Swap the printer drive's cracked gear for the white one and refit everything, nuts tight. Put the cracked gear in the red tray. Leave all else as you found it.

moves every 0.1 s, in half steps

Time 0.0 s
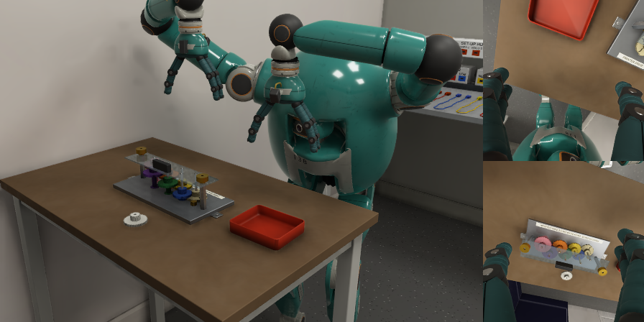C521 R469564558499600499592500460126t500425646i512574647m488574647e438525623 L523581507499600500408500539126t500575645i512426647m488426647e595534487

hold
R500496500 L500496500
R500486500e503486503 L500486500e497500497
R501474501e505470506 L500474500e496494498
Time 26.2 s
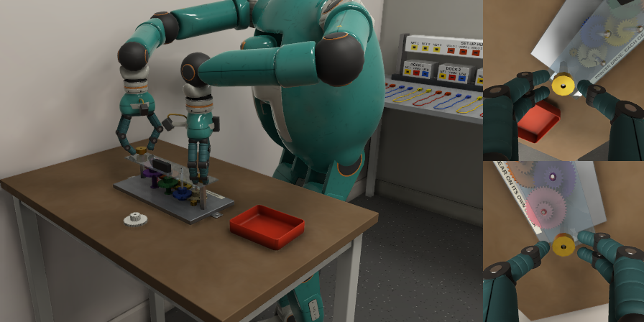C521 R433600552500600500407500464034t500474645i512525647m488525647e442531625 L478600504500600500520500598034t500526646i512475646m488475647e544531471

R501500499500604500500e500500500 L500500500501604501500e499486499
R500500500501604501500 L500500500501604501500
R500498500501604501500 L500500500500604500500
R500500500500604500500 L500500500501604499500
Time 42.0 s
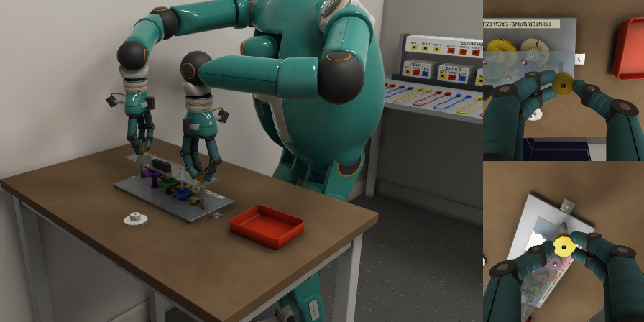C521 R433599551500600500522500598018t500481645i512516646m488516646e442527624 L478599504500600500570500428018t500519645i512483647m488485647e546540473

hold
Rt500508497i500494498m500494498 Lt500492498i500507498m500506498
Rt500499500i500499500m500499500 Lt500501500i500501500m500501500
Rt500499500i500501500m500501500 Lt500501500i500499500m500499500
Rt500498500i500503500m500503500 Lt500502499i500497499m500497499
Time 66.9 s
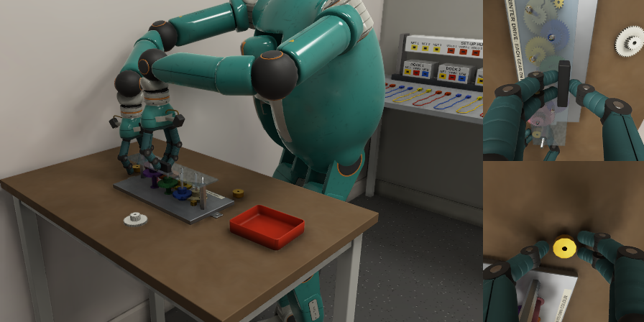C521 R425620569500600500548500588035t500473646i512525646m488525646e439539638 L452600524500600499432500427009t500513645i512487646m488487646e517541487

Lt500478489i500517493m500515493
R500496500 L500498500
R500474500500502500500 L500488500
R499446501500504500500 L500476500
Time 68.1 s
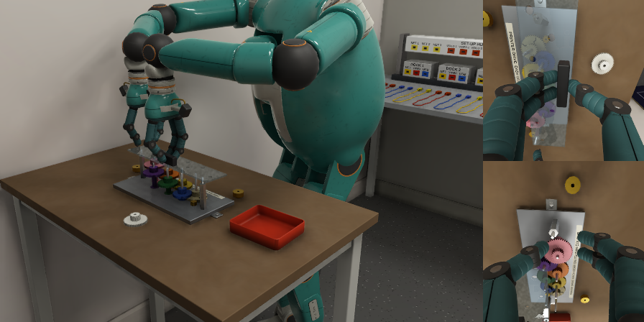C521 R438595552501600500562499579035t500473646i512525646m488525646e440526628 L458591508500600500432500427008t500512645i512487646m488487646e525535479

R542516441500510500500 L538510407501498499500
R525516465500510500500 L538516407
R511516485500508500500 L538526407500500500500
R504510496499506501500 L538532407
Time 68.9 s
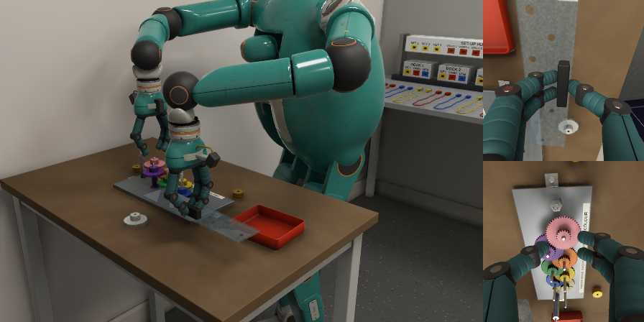C521 R443598545500600500567500574035t500473646i512525646m488525646e445528618 L473603470500600500432500427008t500512645i512487646m488487646e547534471

L520544450
L512540471
L505536488
L503530497500498500500
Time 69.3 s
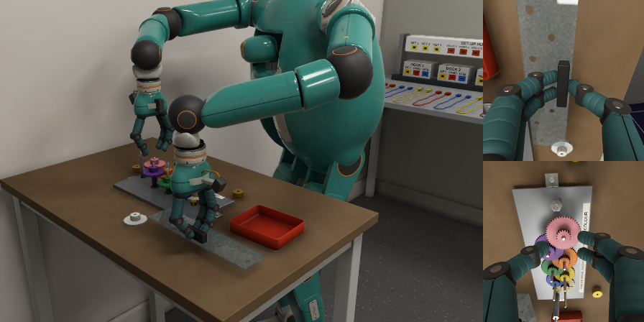C521 R443598545500600500567500574035t500473646i512525646m488525646e445528618 L476613462500600500432500427008t500512645i512487646m488487646e549537472

L500518500
L500508500
hold
L501502501
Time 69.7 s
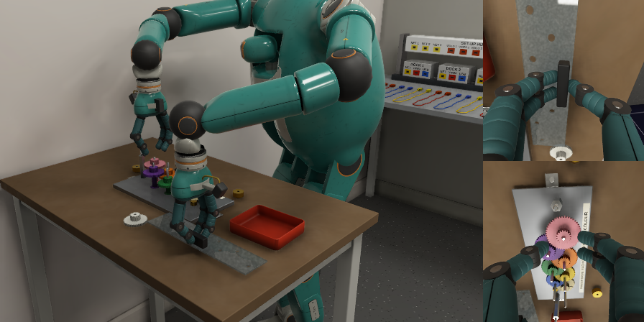C521 R443598545500600500567500574035t500473646i512525646m488525646e445527618 L476615462500600500433500426008t500512645i512487646m488487646e549539472

hold
hold
R500518500 L500508500
R499534499 L500518500
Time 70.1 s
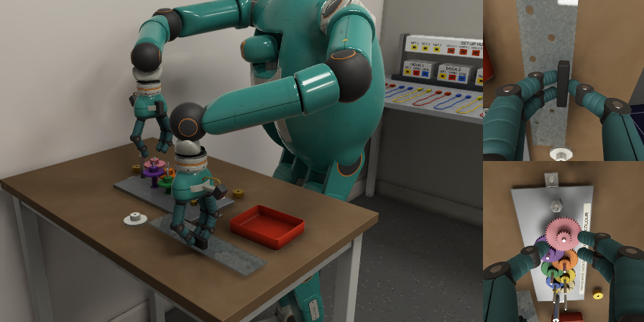C521 R443601545500600500567500574035t500473646i512525646m488525646e445528618 L477616462500600500433500426008t500512645i512487646m488487646e549539472

R500534500 L500520500
R500524500 L499512499
hold
R500504500
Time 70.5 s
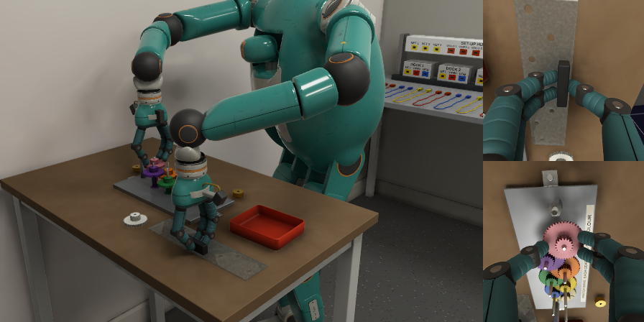C521 R442605545500600500567500574035t500473646i512525646m488525646e446532618 L476619462500600500433500426008t500512645i512487646m488487646e548541472

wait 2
Rt500505500i500496500m500496500 L500502500t500490496i500509497m500508497
Lt500501500i500501500m500501500
Rt500505500i500496500 Lt500502500i500499500m500499500
Rt500505500i500496500m500496500 Lt500502500i500497500m500497500
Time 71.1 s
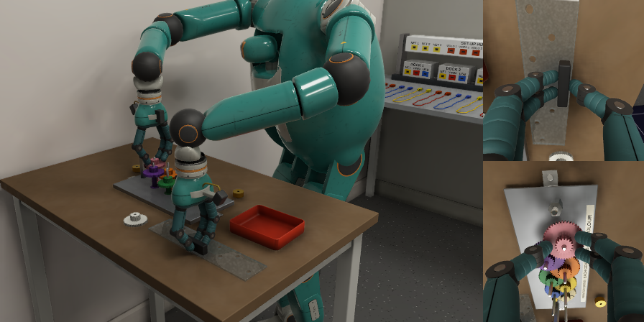C521 R442605545500600500567500574026t500478645i512521646m488521646e446532618 L476619462500600500433500426011t500514646i512486647m488486647e548541472

Rt500505500i500496500m500496500 Lt500503500i500496500m500496500
Rt500505500i500496500 Lt500508500i500492500m500492500
Rt500505500i500496500m500496500 Lt500508500m500494500
Rt500505500i500496500m500496500 Li500496500
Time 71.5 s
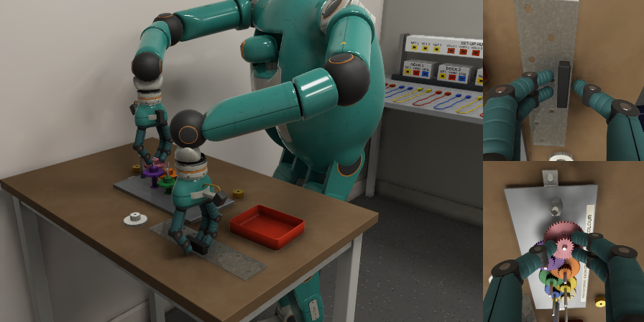C521 R442605545500600500567500574016t500484646i512517646m488517646e446532618 L476619462500600500433500426025t500522646i512479647m488479646e548541472

Rt500503500i500496500 Lt500502500
Rt500500499i500496500m500496500
Ri500495500m500496500
Rt500499500i500501500
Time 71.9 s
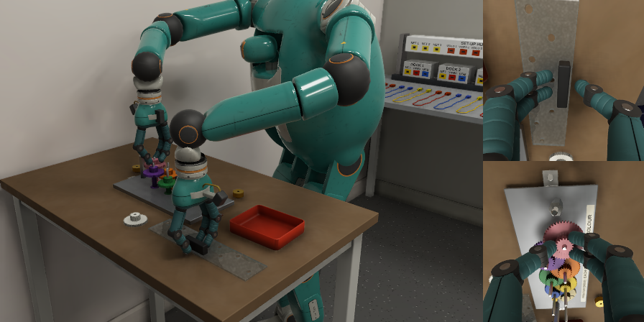C521 R442605545500600500567500574013t500483645i512513647m488513646e446532618 L476619462500600500433500426027t500523646i512479647m488479646e548541472

Ri500501500m500496500
Rt500503499i500498499m500499500
Rt500508497i500494498m500497499
hold
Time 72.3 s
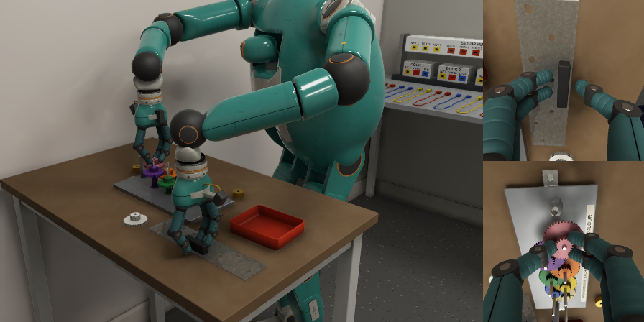C521 R442605545500600500567500574012t500484645i512513646m488513647e446532618 L476619462500600500433500426027t500523646i512479647m488479646e548541472

R500494500t500505498 L500494500
R500480500t500505498m500496498 L500484500
R500466500t500506498i500494498m500495498 L499472501
R499460501 L499466501
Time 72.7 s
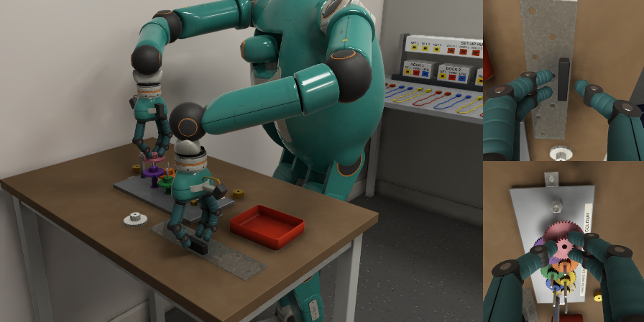C521 R442601545500600500567500574011t500485645i512513646m488512646e445530618 L476616462500600500433500426027t500523646i512479647m488479646e549539472

R499460501t500507497 L497466505
R500464500i500494498 L495470515
R504474504 L485472532
R509488513 L476474554
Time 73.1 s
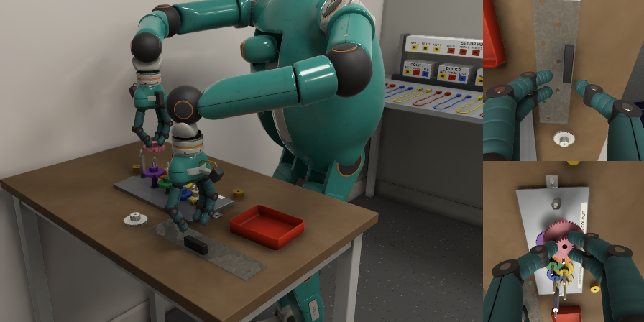C521 R443593546500600500567500574011t500485645i512513646m488512646e444526619 L474608467500600500433500426027t500523646i512479647m488479646e548536471

R515504529e486494526 L465476575
R526520547e479500543 L461478588
R536532564 L456478595
R544546576 L456480595
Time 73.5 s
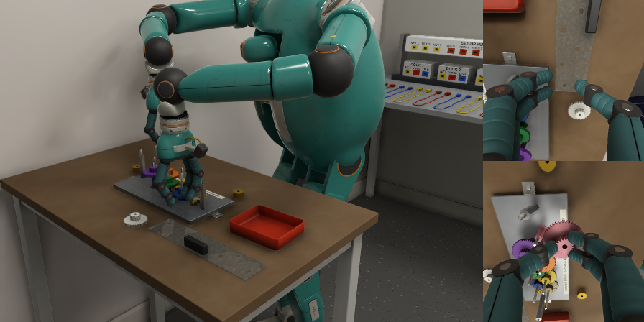C521 R448597555500600500567500574011t500485645i512513646m488512646e440526628 L467604484500600500433500426027t500523646i512479647m488479646e541537473

R542554577 L456480595
R539558570 L458482597
R532556554 L458484597
R524552535 L456486595500500500500
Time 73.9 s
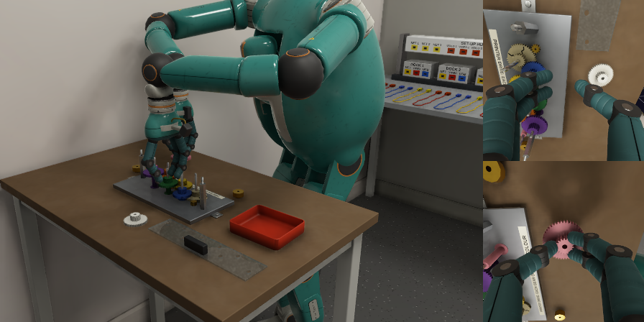C521 R457611571500600500567500574011t500485645i512513646m488512646e437533639 L456599508500600500433500426027t500523646i512479647m488479646e528539479

R512540519 L458490594
R503524506 L458494594
R500510500 L460496590
L463496581
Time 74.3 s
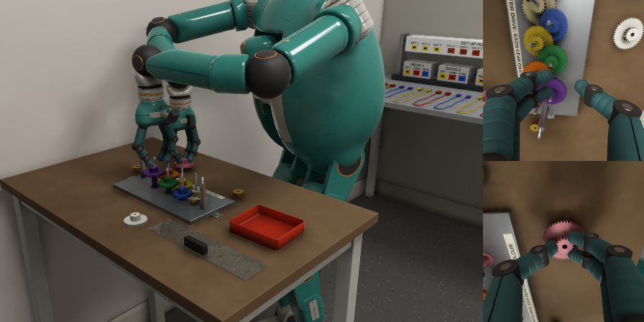C521 R458615572500600500567500574011t500485645i512513646m488512646e438536640 L447598528500600500433500426027t500523646i512479647m488479646e514541489

R500500500 L472498562
L482500540
L489502521
L497502508
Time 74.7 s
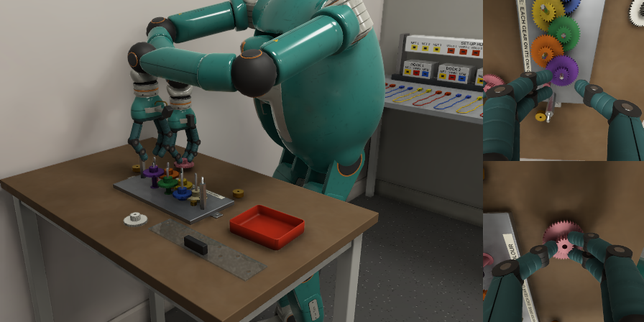C521 R458615572500600500567500574011t500485645i512513646m488512646e438536640 L444598536500600500433500426027t500523646i512479647m488479646e507542495

hold
hold
hold
R500510500 L500510500
R500520500 L501522501
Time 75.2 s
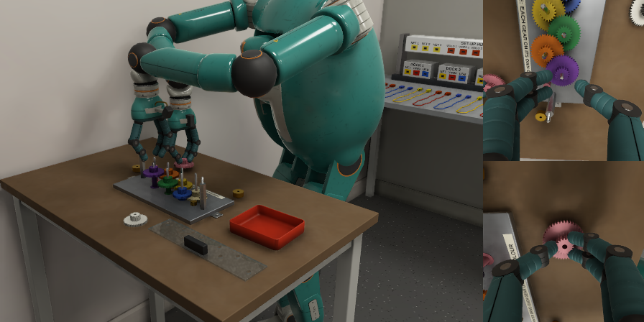C521 R458616572500600500567500574011t500485645i512513646m488512646e438536640 L444599536500600500433500426027t500523646i512479647m488479646e507542495

R500520500 L503534500
R500512500 L500534500
L500526500
L500516500
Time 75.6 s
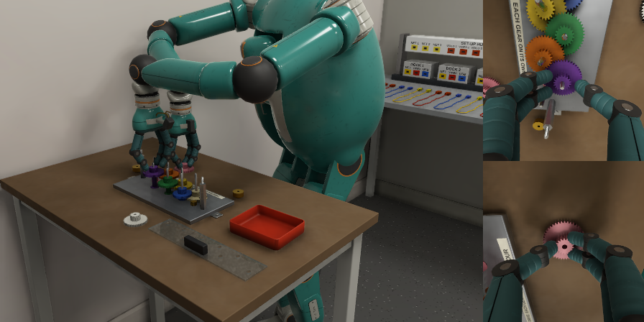C521 R458619572500600500567500574011t500485645i512513646m488512646e438538640 L444605536500600500433500426027t500523646i512479647m488479646e508546496

L500508500
hold
hold
hold
Rt500503499i500497499m500497499 Lt500495500i500505500m500505500
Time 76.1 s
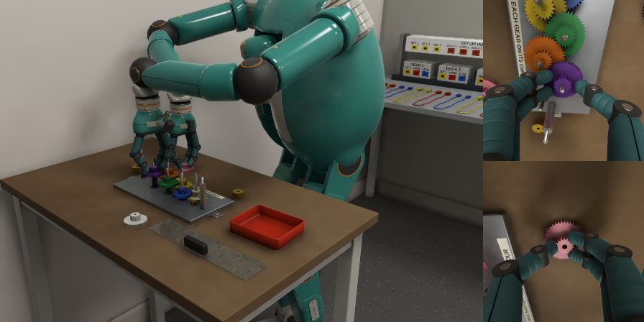C521 R458619572500600500567500574011t500485645i512513646m488512646e438538640 L444606536500600500433500426027t500523646i512479647m488479646e508546496

Rt500501500i500499500m500499500
Rt500499500i500502500m500502500 Lt500495500i500505500
Rt500498500i500503500m500503500 Lt500495500i500505500m500505500
Rt500497500i500504500m500504500 Lt500495500i500505500m500505500
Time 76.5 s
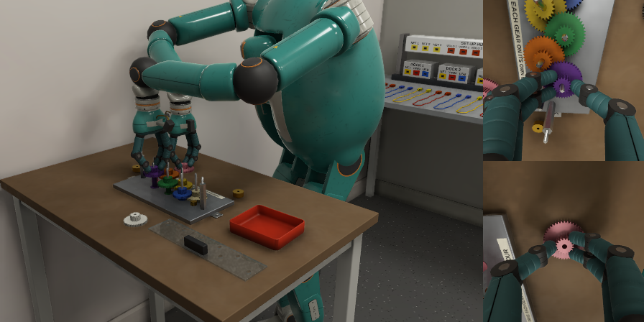C521 R458619572500600500567500574015t500483645i512515646m488514646e438538640 L444606536500600500433500426015t500516646i512485647m488484647e508546496

Lt500495500i500505500m500505500
Rt500499500m500503500 Lt500500499i500501500m500502500
Ri500502500m500503500 Lt500495498i500504498m500503499
Lt500491496i500507497m500506497
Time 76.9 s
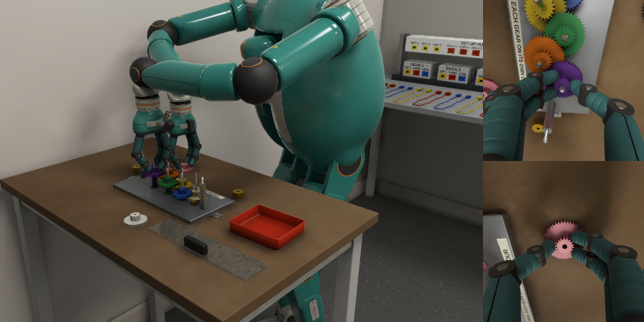C521 R458619572500600500567500574020t500481645i512518647m488518646e438538640 L444606536500600500433500426012t500515646i512487647m488486647e508546496

Rt500499500 Lt500488495i500509496m500508496
R500496500 L500490500i500508497
R500488500 L500472500
R500478500 L500458500m500507498
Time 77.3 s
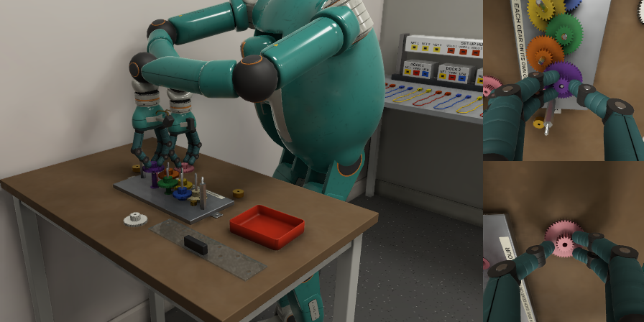C521 R458617572500600500567500574022t500480645i512519647m488519646e438538640 L444602536500600500433500426010t500514645i512487646m488487646e508545496

R500472500 L500452500
R499468496 L497458497
R498466486 L493470490
R496464471 L486486475
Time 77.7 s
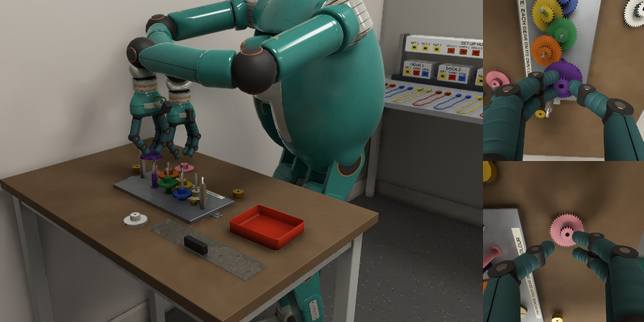C521 R458611571500600500567500574022t500480645i512519647m488519646e437534640 L443595535500600500433500426010t500514645i512487646m488486646e507540495

R494462452e507474459 L474498459
R491462436 L466510447
R490466423 L461520438
R488470417 L458532433
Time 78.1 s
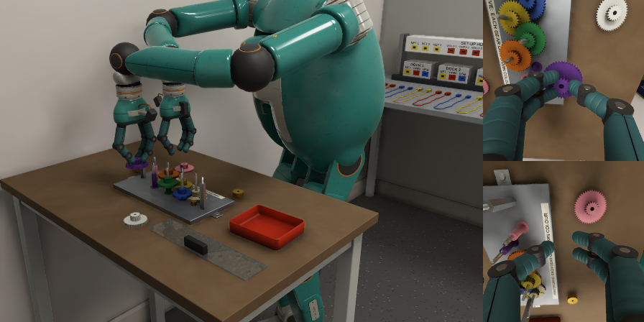C521 R456602555500600500567500574022t500480645i512519647m488519646e440530629 L435597522500600500433500426010t500514645i512487646m488486646e506539495

R486472416 L457542431
R489478421 L458550435
R491488430 L462554443
R493494444 L471552456
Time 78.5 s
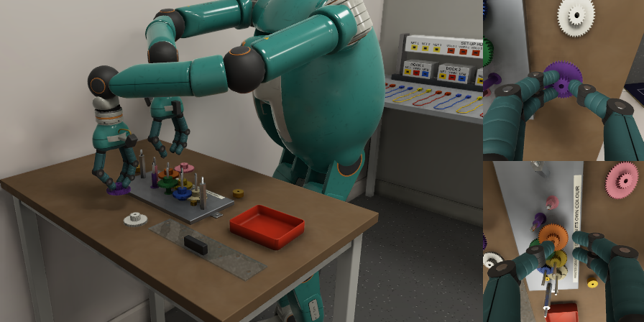C521 R453598539501600501567499574022t500480645i512519647m488519646e448528614 L427608508500600500433501426010t500514645i512487646m488487646e501541501

R495498464 L482546471
R497500481 L489536485
L496522496
R499500499 L500510500
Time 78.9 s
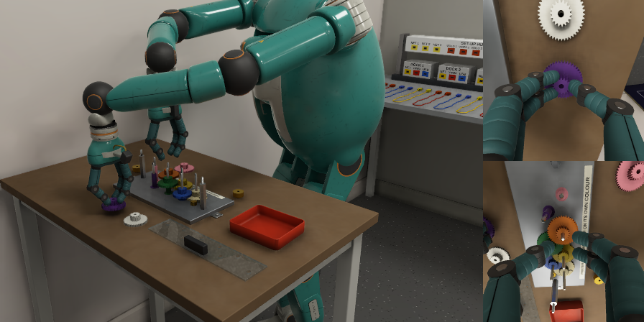C521 R453598535500600500567500574022t500480645i512519647m488519646e451529609 L425615505500600500433500426010t500514645i512487646m488487646e498544506

hold
hold
hold
R499514499 L500510500
R497528497 L500518500
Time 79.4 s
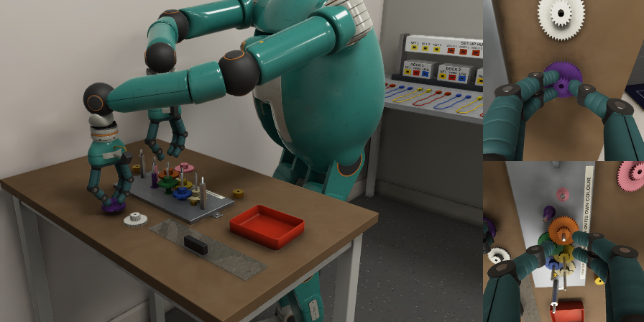C521 R453599535500600500567500574022t500480645i512519647m488519646e452529609 L425616505500600500433500426010t500514645i512487646m488487646e499544507

R500538497 L500520500t500490497i500508497m500508497
R501540499 L500512500
R500532500 L500506500
R500520500
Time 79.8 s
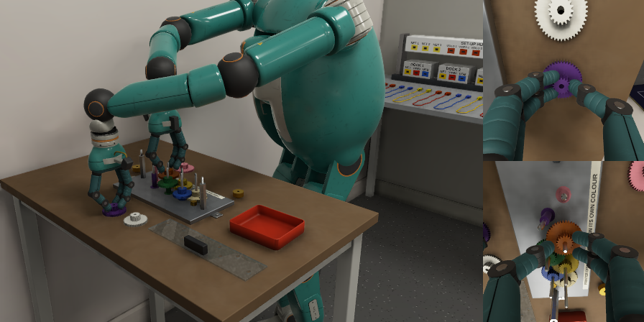C521 R453606535500600500567500574022t500480645i512519647m488519646e453534608 L424618505500600500433500426010t500514645i512487646m488487646e498545508

R500510500
hold
hold
Rt500504500i500496500m500496500 Lt500492497i500506498m500506498
Rt500505500i500495500 Lt500497499i500502499m500502499
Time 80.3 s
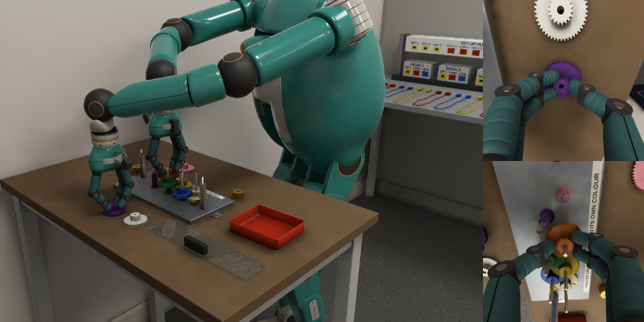C521 R453608535500600500567500574021t500481645i512518647m488518646e453535608 L424618505500600500433500426010t500514646i512487646m488487646e498545508

Ri500495500m500495500 Lt500501500i500499500m500499500
Rt500505500i500495500m500495500 Lt500502500i500498500m500498500
Rt500499500i500495500m500495500 Lt500504500i500497500m500497500
Rt500502499i500498499m500499499 Lt500504500i500496500m500496500
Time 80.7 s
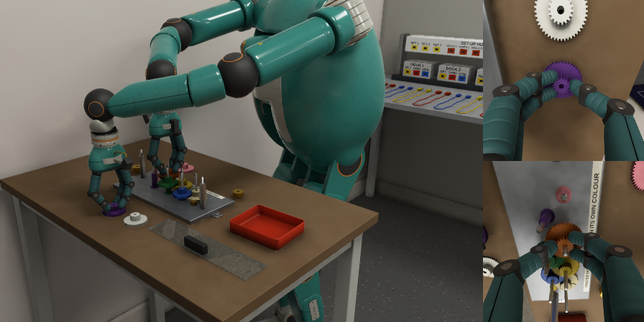C521 R453608535500600500567500574013t500484646i512514647m488514647e453535608 L424618505500600500433500426014t500516645i512485646m488485646e498545508

Rt500506497i500496498m500497498 Lt500504500
Rt500511496i500494497m500495498 Lt500504500m500498500
R500498500t500512496i500492497m500493498
R500488500t500510496m500493497 Lt500503501
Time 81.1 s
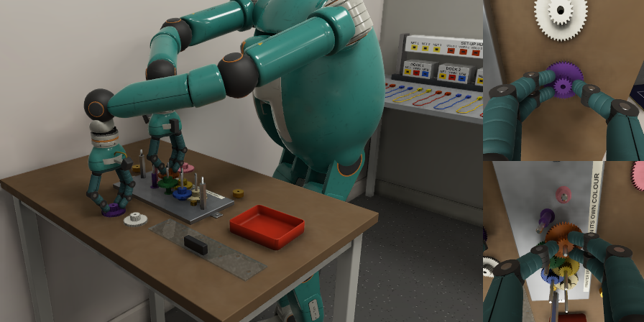C521 R453608535500600500567500574011t500486645i512513647m488514646e453534608 L424618505500600500433500426020t500519645i512482646m488482646e498545508

R500474500m500492497e493478501 L501500499
R500464500 L500490500
R500460500 L500480500
R500460500 L499466501
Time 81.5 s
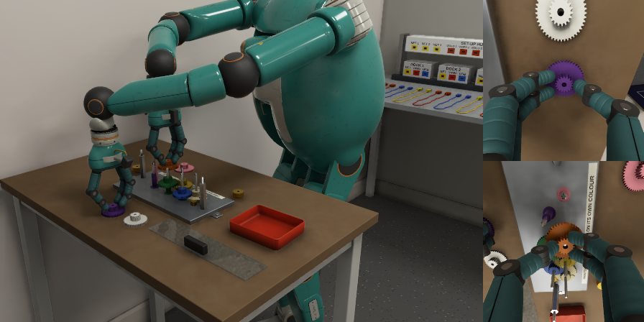C521 R453601535500600500567500574010t500486645i512513647m488513646e452530608 L425616505500600500433500426022t500521646i512482646m488482646e499545506

R501464501 L501462501t500499500
R505474506 L507458505
R511484515 L515456511
R523494528 L530456522
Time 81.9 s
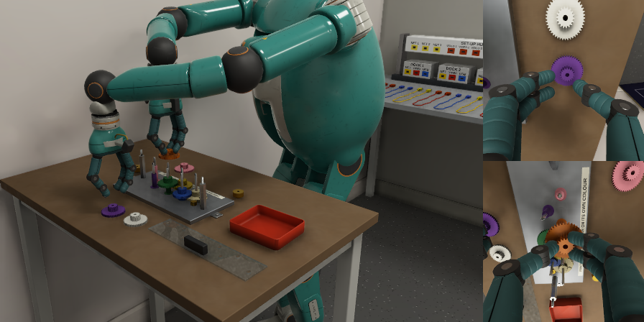C521 R454595536500600500567500574010t500486645i512513647m488513646e450527610 L426607506500600500433499426022t500520646i512482646m488482646e501541501

R533502540 L545458532
R544514549 L557462540
R547524555e480506537 L564466545
R549536558 L567476548
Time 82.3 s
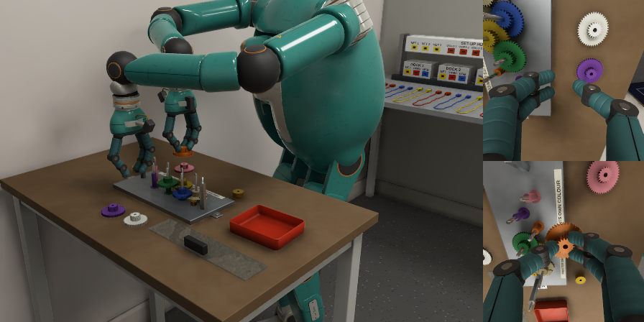C521 R463598547500600500567500574010t500486645i512513647m488513646e445527618 L438599515499600499433499426021t500520646i512482646m488482646e510539491

R549544558 L565486549
R545552554 L561496544
R539552543 L552498537
R527550530 L537502526
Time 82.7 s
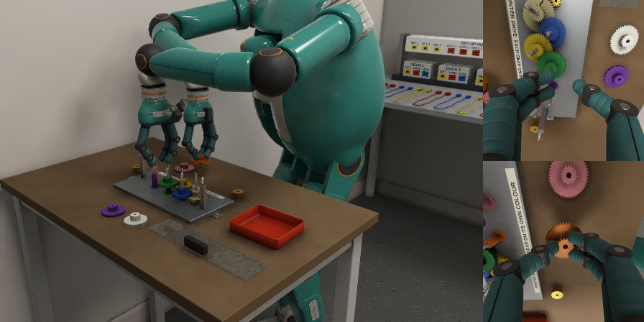C521 R472608558500600500567500574010t500486645i512513647m488513646e443533624 L451597524500600500433499426021t500520646i512482646m488482646e516540486

R516544518 L520504517
R508528509 L508504506
R503514503
R500506500 L500500500
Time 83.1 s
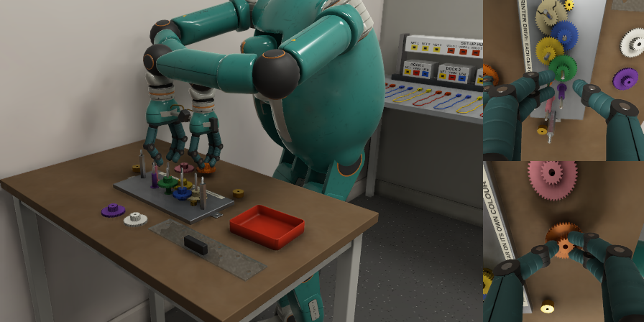C521 R475615560500600500567500574010t500486645i512513647m488513646e443537625 L454598526500600500433500426021t500520646i512482646m488482646e517541486

hold
hold
R499510499 L500516500
R499520499 L501532501
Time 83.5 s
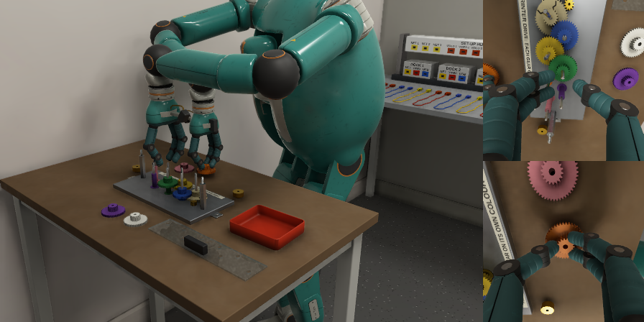C521 R475616560500600500567500574010t500486645i512513647m488513646e444538625 L454599526500600500433500426021t500520646i512482646m488482646e517541486

R500520500 L501546501
R500512500 L500548500
L500538500
L500522500
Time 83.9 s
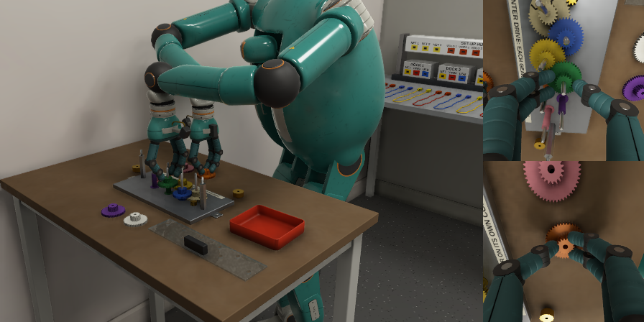C521 R474619560500600500567500574010t500486645i512513647m488513646e444540625 L454608527500600500433500426021t500520646i512482646m488482646e518546487

L500510500
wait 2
L500500500
Rt500507498i500493498m500494498 Lt500495499i500504500m500503500
Rt500502499i500498499m500498499 Lt500494499i500505500m500504500
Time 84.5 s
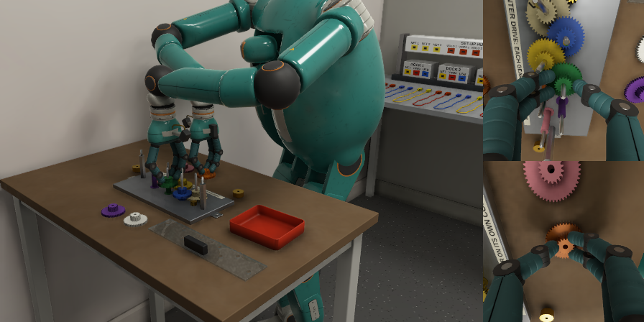C521 R475619560500600500567500574010t500486645i512513647m488513646e444540625 L454610527500600500433500426020t500519646i512482647m488482646e518547487

Rt500499500i500501500m500501500 Lt500494500m500504500
Rt500498500i500503500m500502500 Lt500501500i500505500m500504500
Rt500497500i500504500m500504500 Lt500501500i500505500m500504500
Li500500499m500504501
